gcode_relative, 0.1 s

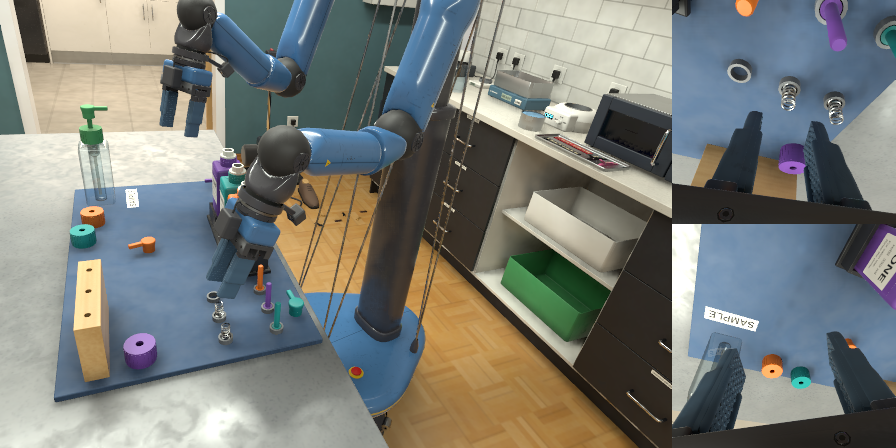R 536 -50 193, 24 8 -97, -34 94 0, 68. L 605 339 81, 42 -1 -91, 3 100 0, 36. Base. Camera 830 881 532, -54 -68 -50, -82 57 12

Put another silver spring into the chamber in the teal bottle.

G4 P0
